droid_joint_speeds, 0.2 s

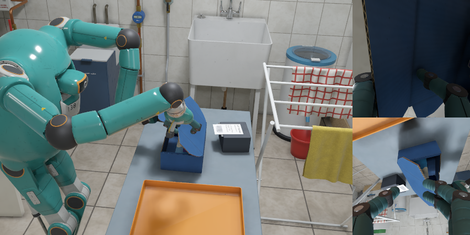R joints 77 59 -47 77 106 -77 -134, 582 -180 231, 14 56 -81, -97 25 1, 38, tips 0 -28 145, 12 27 146, -12 27 146. L joints 114 4 -142 103 -163 114 -16, 539 25 189, 97 -1 25, 25 -1 -97, 20, tips 0 18 145, 12 -20 146, -12 -20 146. Torso joints 475. Base. Camera 652 -1233 902, -8 86 -51, 99 10 2

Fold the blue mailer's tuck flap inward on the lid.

[-0.12, 0.15, 0.04, 0.34, 0.01, 0.09, 0.15, 0.70, 0.000, 0.000, 0.000, 0.000, 0.000, 0.000, 0.000, 0.000, 0.000, 0.36, 0.02, 0.00, 0.27, 0.31, -0.38, 0.13, 0.85, 0.000, 0.000, 0.000, 0.000, 0.000, 0.000, 0.000, 0.008, 0.001, -0.002, 0.000, 0.000, 0.00]
